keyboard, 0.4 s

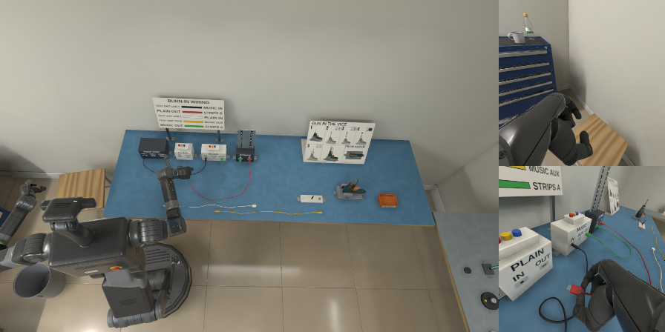R -320 1667 883, -9 91 40, 98 0 22, 4, tips 18 33 106, 18 59 108, 7 45 63, -10 43 56, -22 42 51. L -1091 1540 700, 17 77 62, 97 0 -26, 13, tips 17 -27 107, 17 -67 108, 7 -44 74, -10 -40 66, -22 -39 59. Base. Camera 1710, 5 87 49, 100 -5 0

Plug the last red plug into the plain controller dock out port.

R> d1 f11 w35 e13 x4 thumb 1 1 -1
